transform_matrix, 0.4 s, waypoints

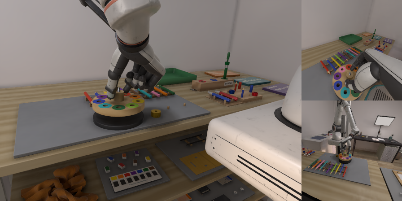R 454 245 98, 45 19 -87, 41 -91 1, 23, tips 21 36 177, 21 98 179, 9 62 104, -14 58 90, -30 54 82. Base. Camera -51 464 273, 79 -50 -35, -52 -85 4
matrix: 0.794 0.411 0.448 0.454 0.366 -0.911 0.189 0.245 0.486 0.014 -0.874 0.098; gripper: 0.023; thumb: 0.021 0.036 0.177; index: 0.021 0.098 0.179; middle: 0.009 0.062 0.104; ring: -0.014 0.058 0.090; little: -0.030 0.054 0.082
base: 0.000 0.000 0.000

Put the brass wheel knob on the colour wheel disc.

matrix: 0.798 0.455 0.396 0.438 0.419 -0.890 0.178 0.227 0.433 0.024 -0.901 0.115; thumb: 0.021 0.037 0.177; index: 0.021 0.098 0.178; middle: 0.009 0.062 0.105; ring: -0.014 0.058 0.093; little: -0.030 0.056 0.084
